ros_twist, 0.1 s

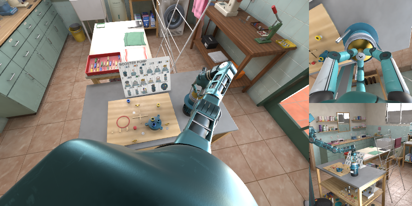R 651 70 246, 0 0 -100, -10 -100 0, 20, tips 0 -18 152, 15 9 152, -17 10 152. Base. Head 34 57. Camera 89 40 866, 45 31 -84, 56 -83 0

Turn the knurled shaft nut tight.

twist: {linear: {x: 0.000, y: 0.000, z: 0.000}, angular: {x: 0.00, y: 0.01, z: -1.87}}
gripper: {position: 0.004}
thumb: {thumb_x: 0.000, thumb_y: -0.017, thumb_z: 0.008}
index: {index_x: 0.014, index_y: 0.001, index_z: 0.008}
middle: {middle_x: -0.019, middle_y: 0.016, middle_z: 0.016}
cmd_vel: {linear: {x: 0.000, y: 0.000}, angular: {z: 0.00}}
head: {pan: 0.00, tilt: 0.00}
